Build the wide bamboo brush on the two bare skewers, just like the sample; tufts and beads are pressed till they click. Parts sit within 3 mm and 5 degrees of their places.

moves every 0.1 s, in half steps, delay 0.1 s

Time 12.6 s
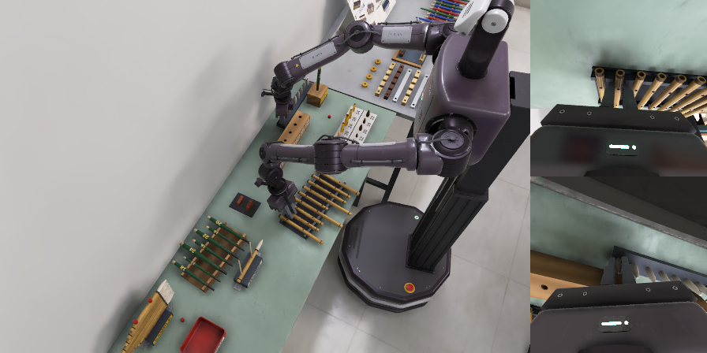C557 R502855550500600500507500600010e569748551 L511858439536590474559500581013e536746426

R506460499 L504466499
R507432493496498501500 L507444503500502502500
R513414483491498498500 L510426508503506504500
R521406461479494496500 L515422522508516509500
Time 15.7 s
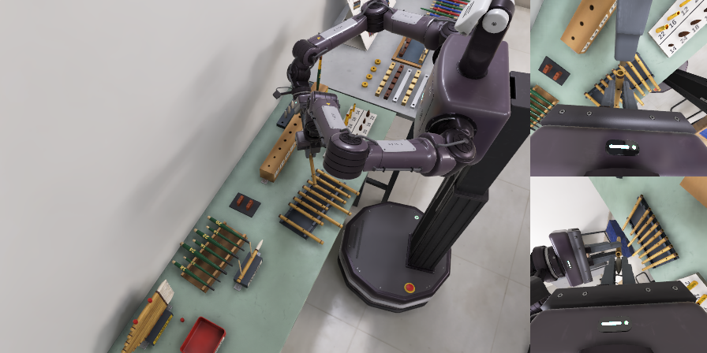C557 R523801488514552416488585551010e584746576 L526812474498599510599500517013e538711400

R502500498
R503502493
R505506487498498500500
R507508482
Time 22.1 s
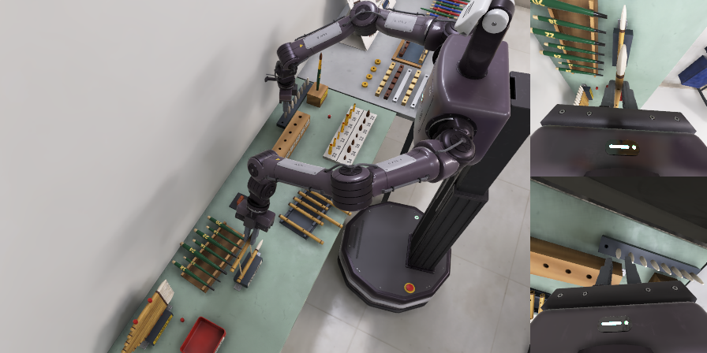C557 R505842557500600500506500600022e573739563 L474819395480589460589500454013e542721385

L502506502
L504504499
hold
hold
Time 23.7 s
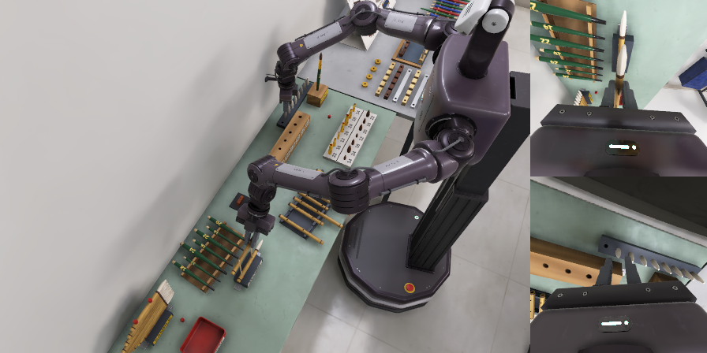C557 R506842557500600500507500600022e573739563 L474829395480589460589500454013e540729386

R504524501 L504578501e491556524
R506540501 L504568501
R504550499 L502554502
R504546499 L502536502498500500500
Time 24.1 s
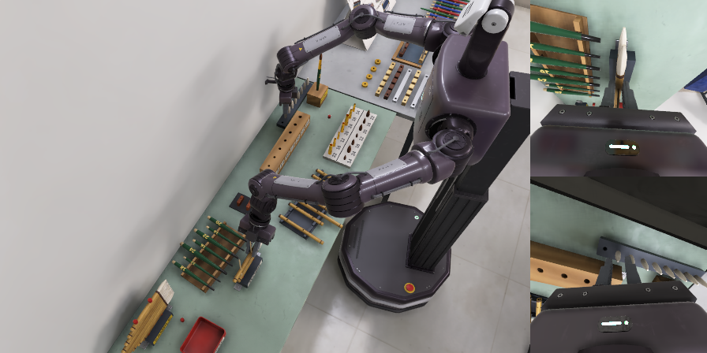C557 R506849557501600500507500600022e572745560 L475846395479589459589500454013e539739390

R504530501500500502500 L502518502
R505512503
R506502501
hold
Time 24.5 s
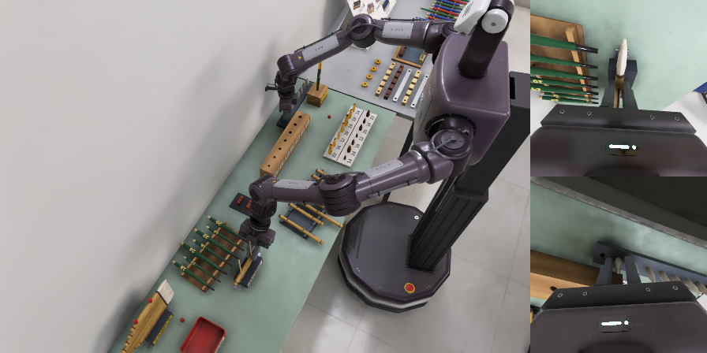C557 R506855557500600500507500600022e572747558 L474850395479589459589500454013e539741392

R506498501500500500478 L504498501502500500510
R504498501
hold
hold
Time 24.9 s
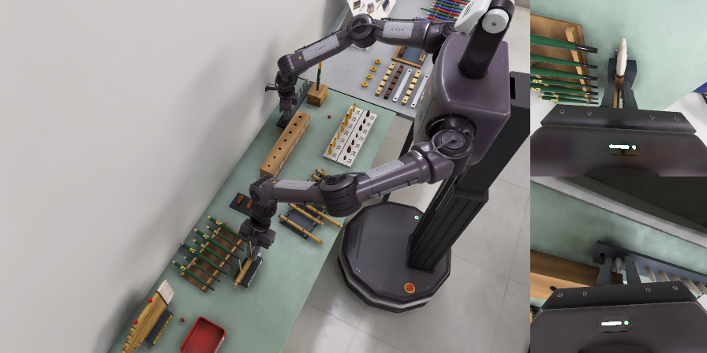C557 R506855557500600500507500600022e572748558 L474850395479589459589500454013e539741391

hold
hold
hold
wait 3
R506488501 L502478502
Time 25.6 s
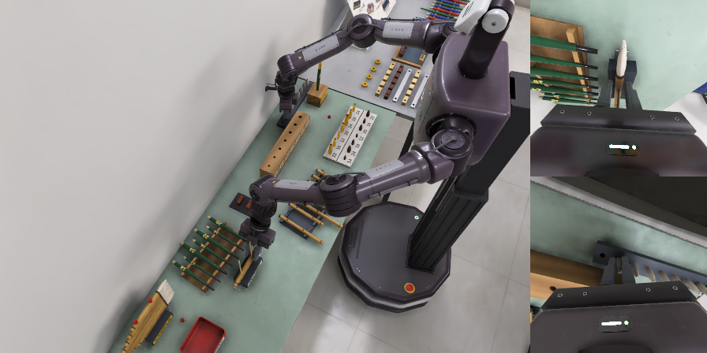C557 R506855557500600500507500600010e572748558 L475850395479589459589500453023e539741392

R504474501 L502456502
R504452501 L502424502
R504436499 L506396499
R505428497e503456514 L504378499
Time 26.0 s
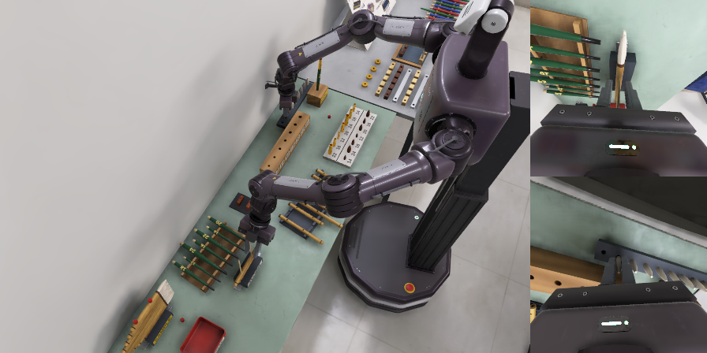C557 R506848557500600500507500600010e573741563 L474838395479589460588500453023e540733386

R509426492498498498500e500454510 L504374501498498500500
R509428482493498497500e502462508 L513384514498492500500
R510432467489496498500e504468507 L524404530500484500500e498448519
R512436459487494498500e504472507 L544438555502470498500e484444552
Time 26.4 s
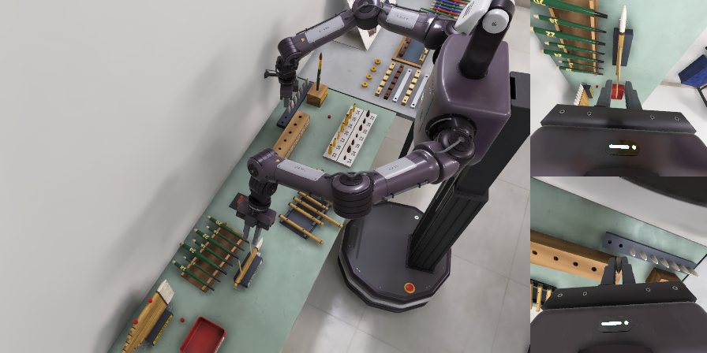C557 R507832553500600497506503600010e575732567 L476812397480589459590501457023e543721383

R513438453485494497500e503474504 L561466582500458498500e476444582
R515444452483494497500e502478502 L576486597500448498500e475450601
R513446455481492498500 L583494602500444500500e480458606
R514448456477490496500 L584502604500442500500e486474603
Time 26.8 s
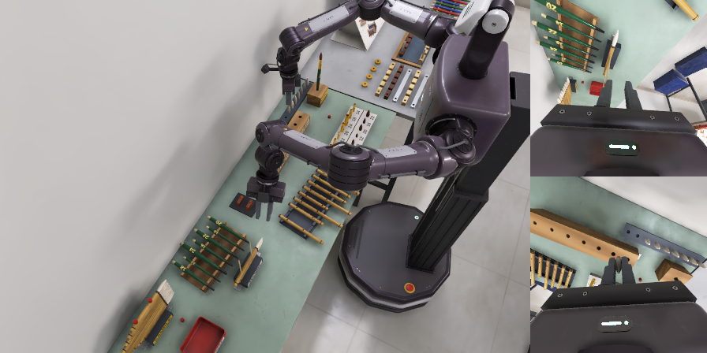C557 R508819543502599486501514599010e577726570 L490805414495589455599500489023e539709401

R514452456473490497500 L584512604502442498500e489492596
R510454459471488498500 L582526602502444500500e492500591
R511458461469488498500 L579542598502448500500e492512585
R511458461469490500500 L574556597502450500500e493528575
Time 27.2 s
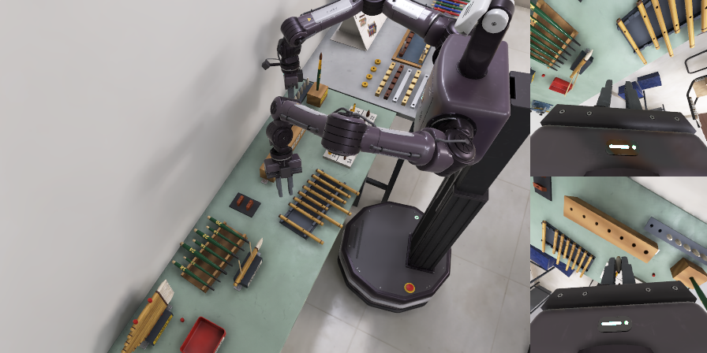C557 R510810535505595469494532595010e578724571 L506808434511589456596501526023e538706415

R511460461469490500500 L572564596502450500500e489552559
R511460463471490500500 L572564594502450500500e488566543
R509462465474490501500 L571566592502450500500e491568535
R509470474480492502500 L563568581502456502500
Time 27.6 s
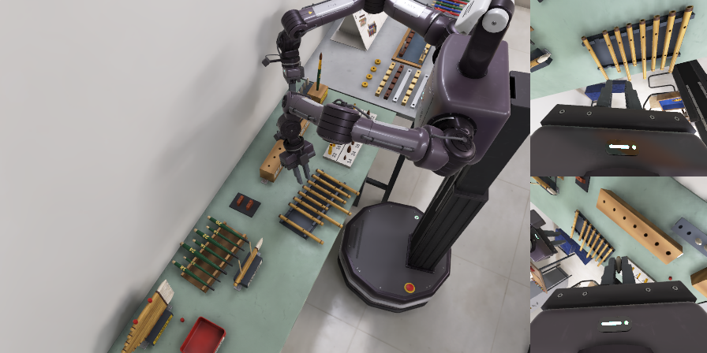C557 R512800526509584446486554583010e581725574 L524823458528589466577500564023e536719430

R507482482488496500500 L552572567502464502500
R504490491494498499500 L533576542502476502500
L518576519502488500500
L507560505
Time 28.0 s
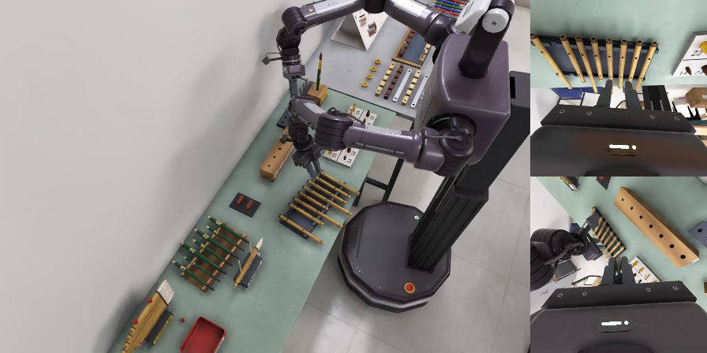C557 R513796523510579440483561577010e581725574 L533838470535590473560500580023e536730434

L502538500
L502518498
hold
L502498498
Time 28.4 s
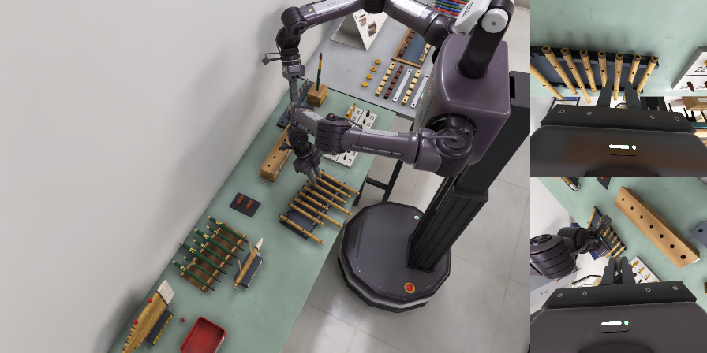C557 R512796523510579440483561577010e581725574 L534848471536590474559500581023e536738436

hold
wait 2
R503500495 L501498496
R503500493 L501498494
L501500494500498500500
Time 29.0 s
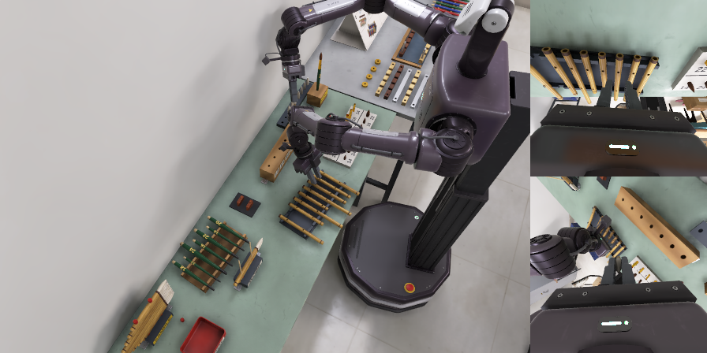C557 R512797523510579440483561577010e581725574 L534847471535590474559500581023e536738436

hold
hold
hold
L504508497
L504518497
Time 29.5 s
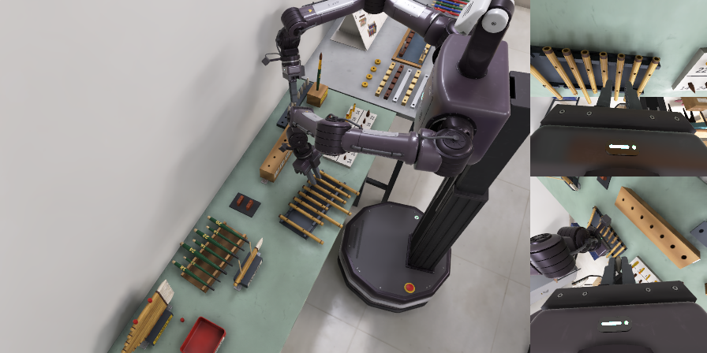C557 R512797523510579440483561577010e580725574 L533848471536590475558500581023e536738436

L504532497
L504540497500502502500
L502534500
L502522500
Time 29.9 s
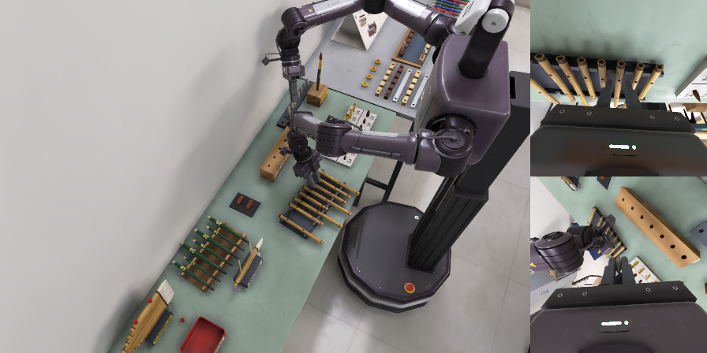C557 R512797523510579440483561577010e580725574 L534855470535590474559500581023e538744439

L504510497
hold
hold
L502498498500500500478
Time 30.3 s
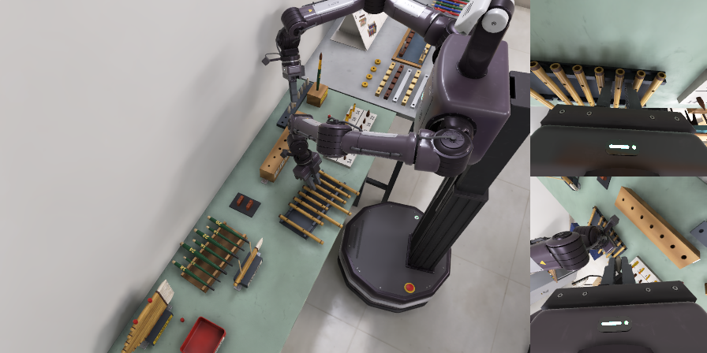C557 R512797523510579440483561577010e580725574 L534857470535590474559500581023e538745439

hold
hold
hold
hold
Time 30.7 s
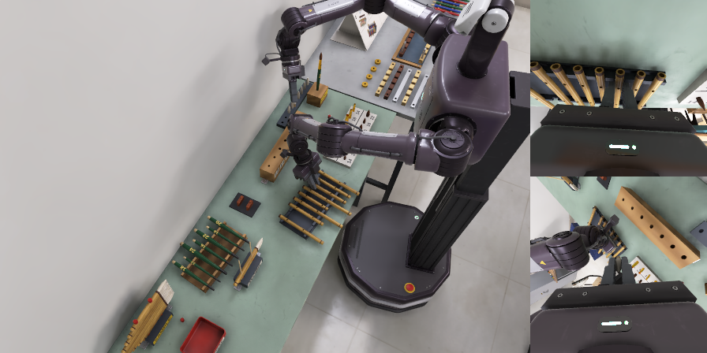C557 R512797523510579440483561577010e580725574 L534857470535590474559500581013e538745439

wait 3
L502482498
L502462498
L500438498503504504500
R505498495 L498418498505510507500
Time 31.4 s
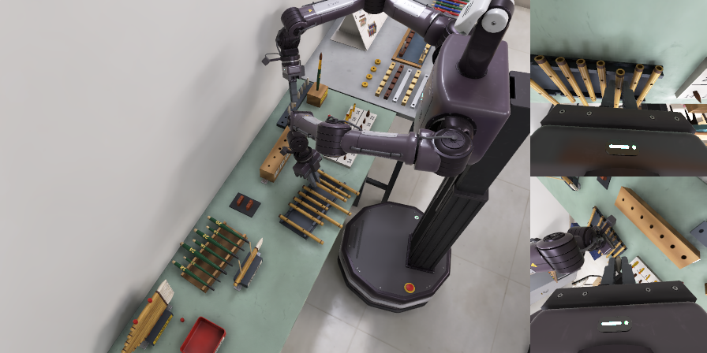C557 R512797523510579440483561577010e580725574 L534852471534590474559500580013e537742438

R509498482494500501500 L493414497511522512500
R515498462487500498500 L489422498516534517500e495424462
R527496433477500496500 L486428501520542520500
R537496409466502494500 L482432504524546520500
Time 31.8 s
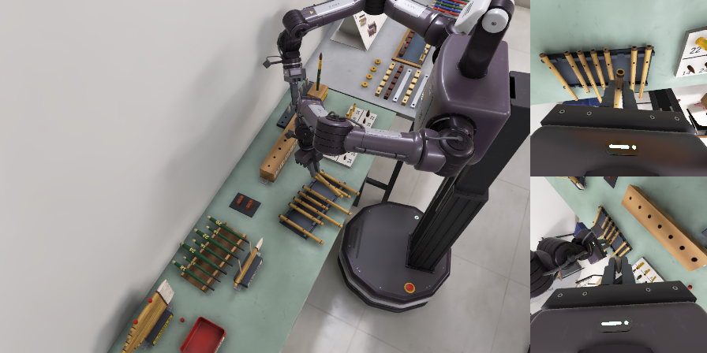C557 R515796515511573432484569571010e582729576 L531832471516597480577500563013e535722425

R537500401464502493500 L485434505528548519500
R536504403468500494500 L485434505530546516500
R528512415477500496500 L487436505529544513500
R518518435487500498500 L489442504528540509500e519462433
